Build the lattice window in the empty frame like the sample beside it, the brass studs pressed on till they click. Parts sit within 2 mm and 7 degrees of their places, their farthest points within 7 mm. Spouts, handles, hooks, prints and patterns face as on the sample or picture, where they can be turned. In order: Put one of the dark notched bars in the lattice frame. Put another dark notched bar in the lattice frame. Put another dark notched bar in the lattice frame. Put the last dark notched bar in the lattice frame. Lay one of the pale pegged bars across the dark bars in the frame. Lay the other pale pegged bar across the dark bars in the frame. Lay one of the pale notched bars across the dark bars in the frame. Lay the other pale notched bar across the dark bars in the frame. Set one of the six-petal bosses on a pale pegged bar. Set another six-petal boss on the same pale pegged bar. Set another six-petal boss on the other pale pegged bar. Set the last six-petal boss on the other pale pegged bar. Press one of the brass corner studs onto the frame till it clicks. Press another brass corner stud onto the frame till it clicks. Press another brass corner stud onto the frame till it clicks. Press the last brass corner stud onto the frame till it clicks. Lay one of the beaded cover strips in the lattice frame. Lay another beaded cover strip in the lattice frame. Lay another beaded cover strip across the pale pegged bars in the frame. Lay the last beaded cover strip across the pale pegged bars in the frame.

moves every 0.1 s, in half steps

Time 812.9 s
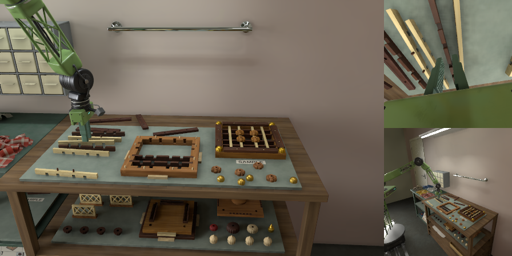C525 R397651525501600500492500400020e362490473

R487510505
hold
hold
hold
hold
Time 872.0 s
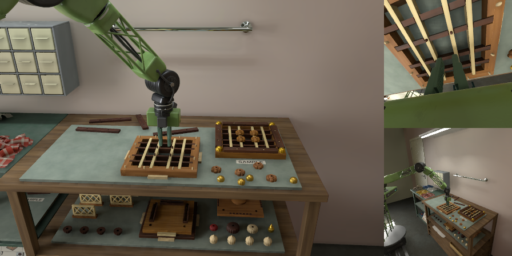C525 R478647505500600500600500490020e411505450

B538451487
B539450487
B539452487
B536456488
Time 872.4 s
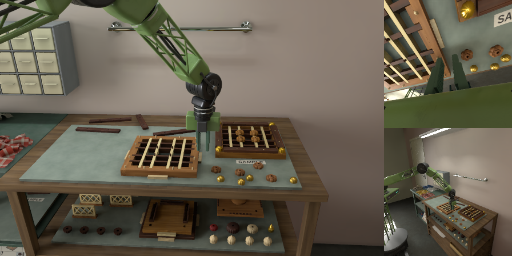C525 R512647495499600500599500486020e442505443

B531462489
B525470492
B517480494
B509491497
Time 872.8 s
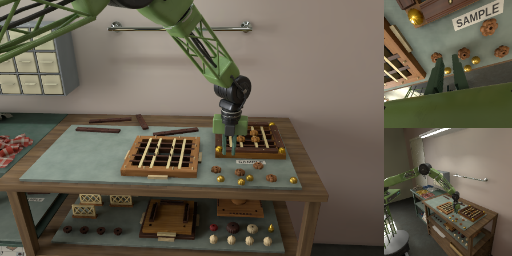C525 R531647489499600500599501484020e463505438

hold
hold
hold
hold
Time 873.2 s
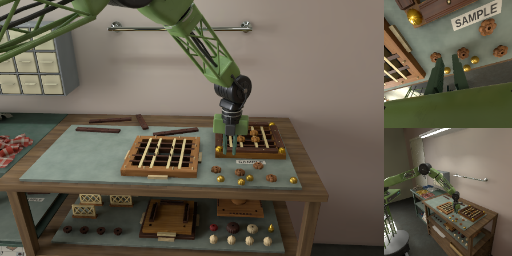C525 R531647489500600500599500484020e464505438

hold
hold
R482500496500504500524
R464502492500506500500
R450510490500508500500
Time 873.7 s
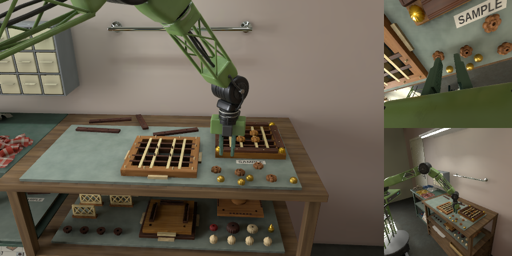C525 R527647489500600500598500482033e462503438

R451522488500510500500
R467534491
R485534495500504500500
R496524498
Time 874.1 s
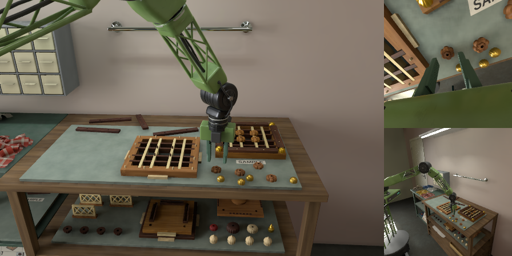C525 R520653487500600500597500477044e461502440

R500508500500500500500
hold
R500500500
hold
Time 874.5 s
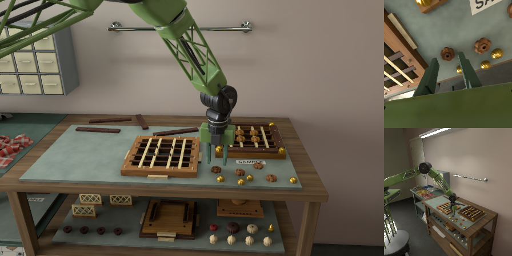C525 R520654487500600500597500477044e461503440

hold
hold
R498500499
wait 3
R499510502500498500500
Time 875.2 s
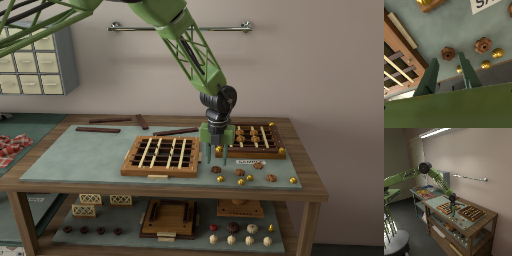C525 R520654487500600500597500477044e461503440

R499520502
R500526500500498500500
R500524500
R500522500
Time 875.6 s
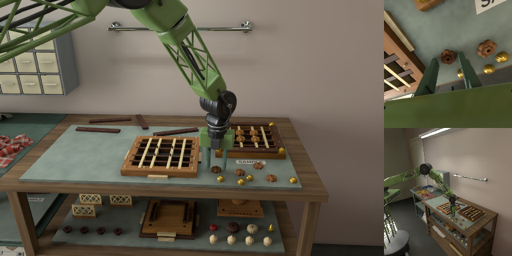C525 R520659487500600500598500478044e462506441

R500520500
R500512500
hold
hold
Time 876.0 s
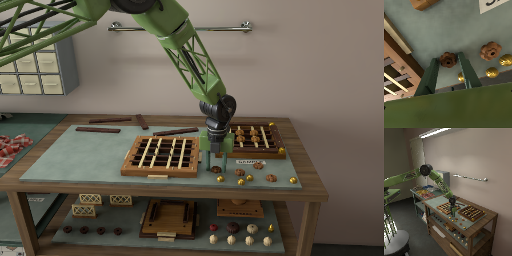C525 R519662487500600500598500478044e462508442

R500500500500500500460
R500500500500500500460
R500500500500500500460
R500500500500500500464
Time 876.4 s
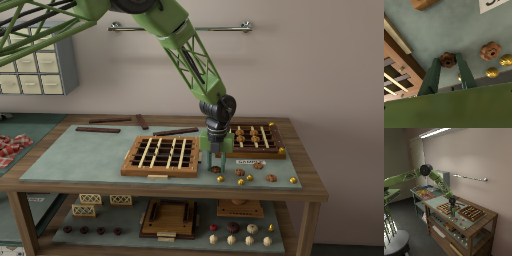C525 R519662487500600500598500478035e462508442

hold
hold
hold
hold
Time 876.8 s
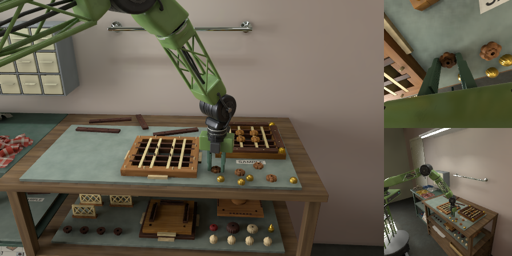C525 R519662487500600500598500478034e462508442

R500482500
R496464503
R482448509500498500500
R462446520499496502500
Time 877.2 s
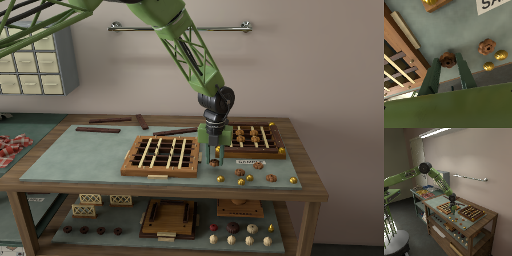C525 R517654488500600500598500479034e460503441

R436456536499494502500
R416472547500494500500
R407490551500492500500
R406496553500492500500
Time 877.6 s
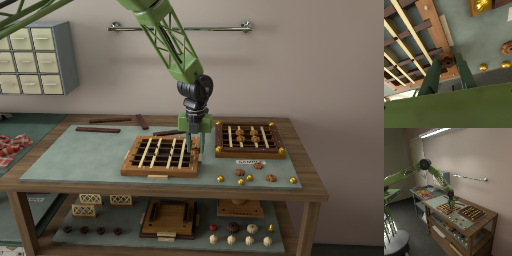C525 R499648498500600500599500484034e450494448

R406500555500492500500
R404500554500492500500
R405500552500492500500
R409500552500494500500
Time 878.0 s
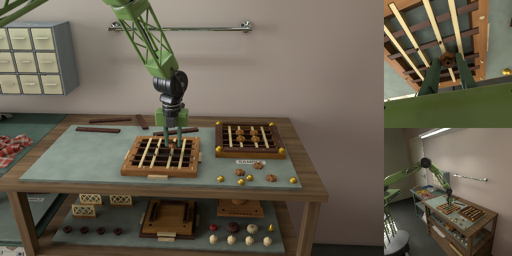C525 R479648510500600500600500490034e437491458

R418500548501494503500
R430500540501494503500
R452508526500496500500
R473516514
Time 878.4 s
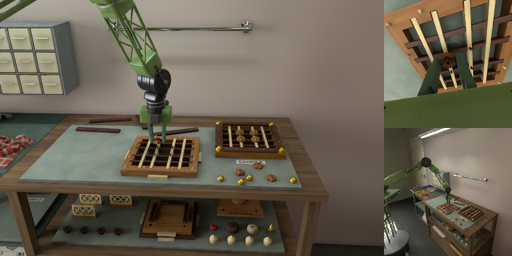C525 R466650517500600500600500494034e428490465

R491512505
hold
R500500500
hold
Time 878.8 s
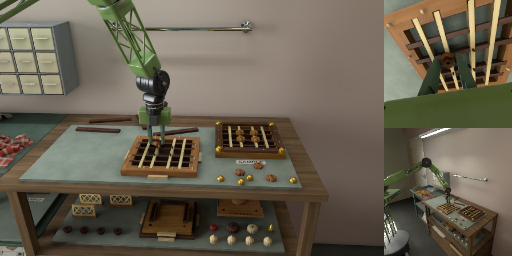C525 R466651518500600500600500493034e427491466

hold
hold
R500510500
R502520501500502500500
R502526501
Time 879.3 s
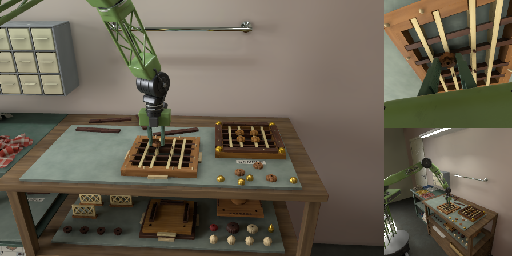C525 R466653518500600500600500493034e428493467

R500524500
R500524500
R500528500
hold
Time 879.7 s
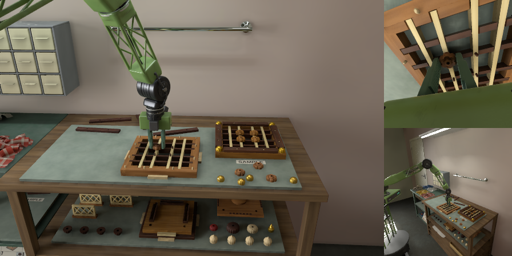C525 R466656518500600500600500492034e429495467

R500520500
hold
hold
R498510499500500500510
R498502499500500500509
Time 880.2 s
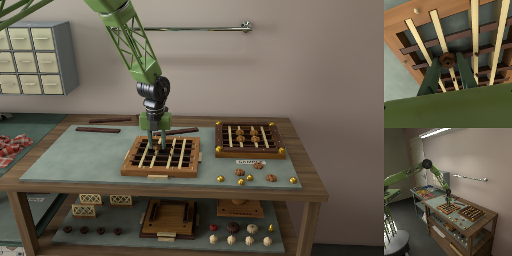C525 R466656518500600500600500492040e429495467

R500500500
hold
R499502502
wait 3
R500486500
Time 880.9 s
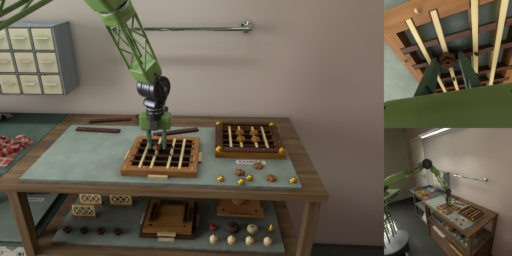C525 R466655518500600500600500493044e429495467

R503472499
R519464491500502500500
R540472481500504500500
R565482469500508500500
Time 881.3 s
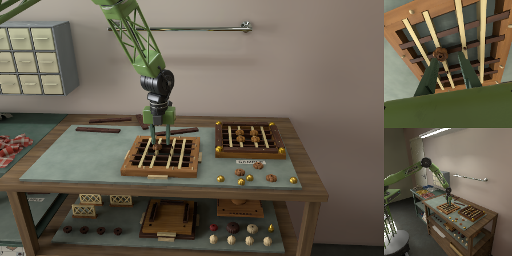C525 R471649515500600500600500491044e430491464

R585488460500510500500
R596494457500512500500
R598500456500512500500
R598500456500512500500
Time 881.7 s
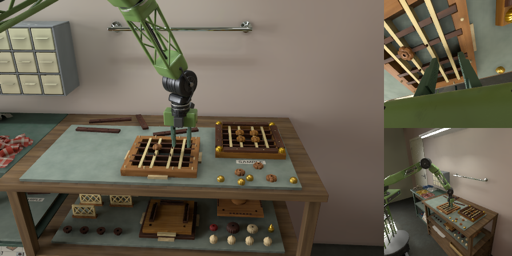C525 R492648506500600500598500482044e441492455

R596502455500512500500
R596502455500512500500
R599500454500512500500
R599500454500510500500
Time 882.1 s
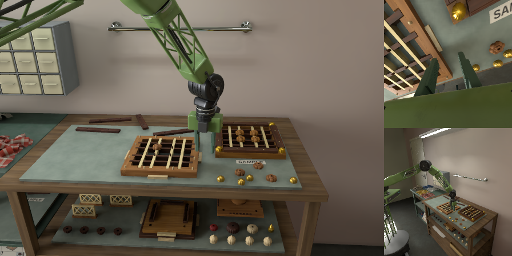C525 R513648496499600500596501473044e453498446

R596500455500510500500
R596500457501512498500
R594502456499512497500
R580510462498510499500
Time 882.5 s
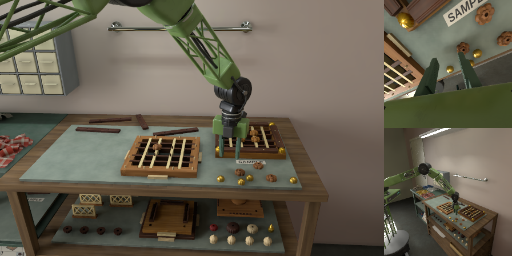C525 R533648486500600500594500465044e464504437

R562516472500508500500
R539524483
R518528491501502498500
R504520500
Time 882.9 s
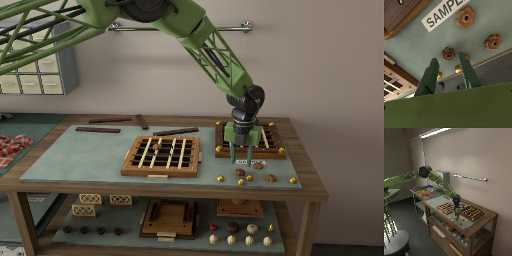C525 R540653483500600500593500463044e470512434

hold
hold
R500502500
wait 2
R500512500
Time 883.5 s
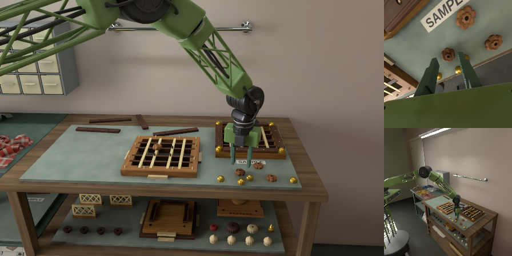C525 R540654483500600500593500463044e470512434

R498522499
R498530499
R500526500500502500500
R500524500
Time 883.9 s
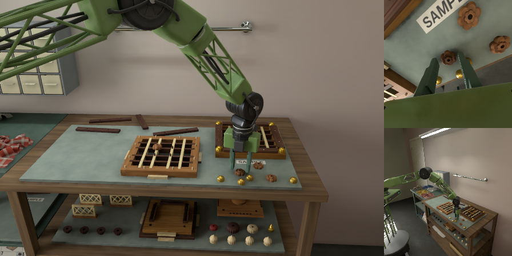C525 R540659483500600500593500462044e471516435

R500520500
R500512500
hold
hold
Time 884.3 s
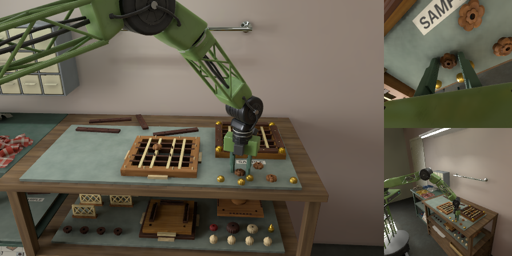C525 R540662483500600500592500462044e471518435

R500500500500500500460
R500500500500500500460
R500500500500500500460
R500500500500500500490
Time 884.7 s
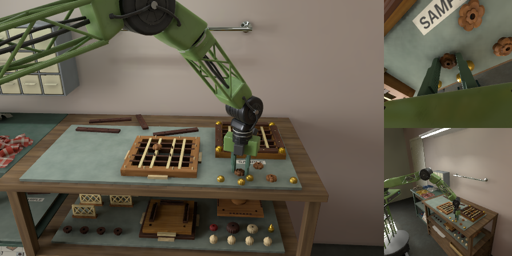C525 R540662483500600500592500462035e471518435

R500500500500500500490
R500500500500500500490
hold
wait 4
R500480500
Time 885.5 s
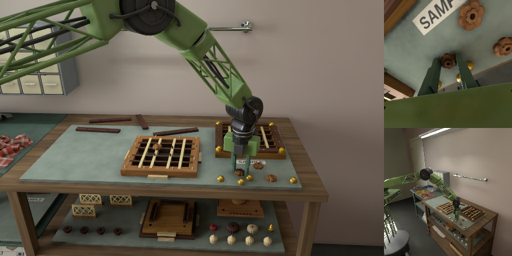C525 R540662483500600500592500462034e471518435

R496460500
R478442505500496500500
R454442514500494500500
R425454522500490500500
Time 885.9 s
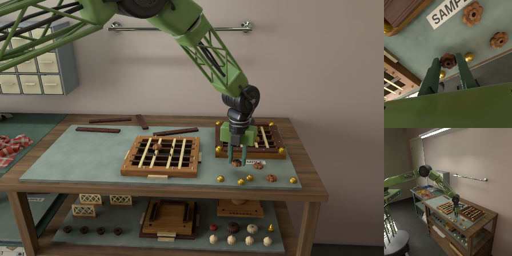C525 R535651484500600500593500464034e467508435

R403472527500488500500
R392490528499488502500
R388498531499488502500
R391500530499486502500
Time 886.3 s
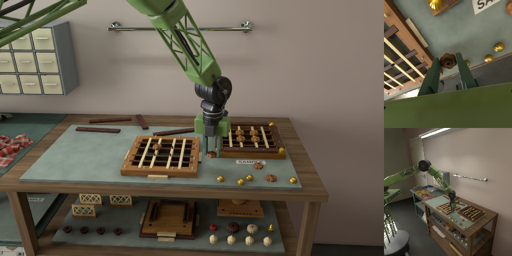C525 R513648490500600501596500472034e456496442

R389500529500486500500
R391498530500486500500
R389500529499488502500
R391500530499488502500
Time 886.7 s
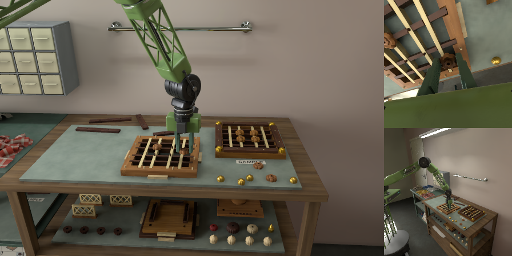C525 R489648497500600500598500482034e444489451

R391500530500486500500
R401500526500488500500
R416504523499490502500
R445510514501494503500
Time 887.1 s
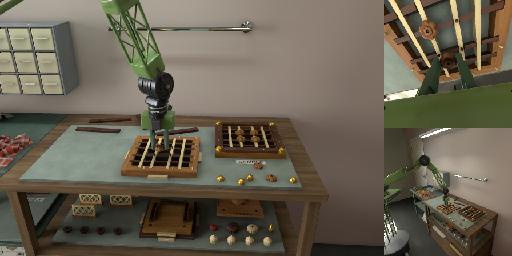C525 R468648503500600500600500491034e432484458

R472518509502496501500
R490516502
hold
hold
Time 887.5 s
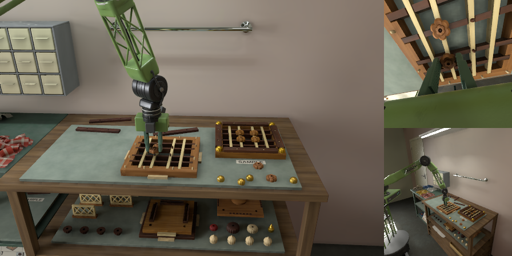C525 R465651504500600501600500492034e430485460

hold
R502510501500502500500
R502518501500504500500
R502524501
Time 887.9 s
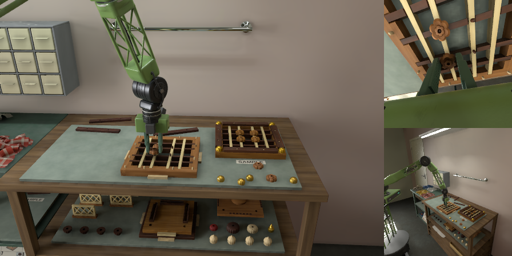C525 R465652504500600501600500491034e431487461

R500526500
R500524500
R500528500
hold
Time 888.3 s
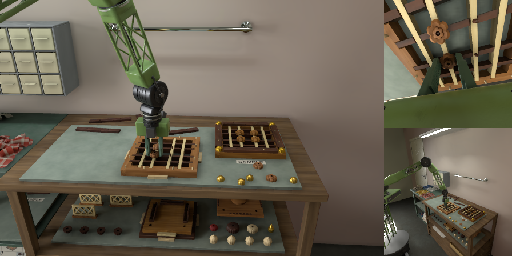C525 R465655504500600501600500491034e432490462

hold
R498520499
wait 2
R500510500500500500510
R498502499499500502508
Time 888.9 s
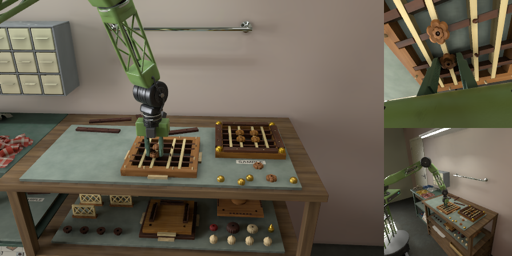C525 R465656504500600501600500491038e432490462

R498500499
R500502500500500500500
hold
hold
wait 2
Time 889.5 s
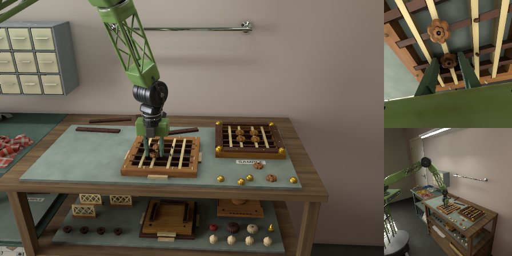C525 R465655504500600500600500491042e431490462

R502486501
R504472500
R521464497500504500500
R543472494500508500500
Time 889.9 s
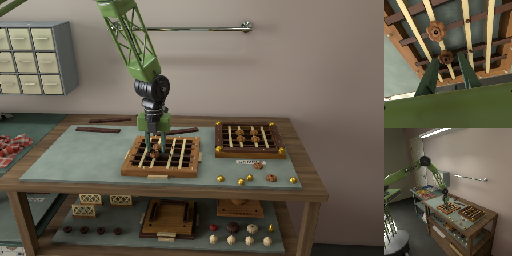C525 R468650504500600500599500489043e431486460

R572482492500514500500
R594488489500518500500
R603496487500520500500
R606500486500520500500
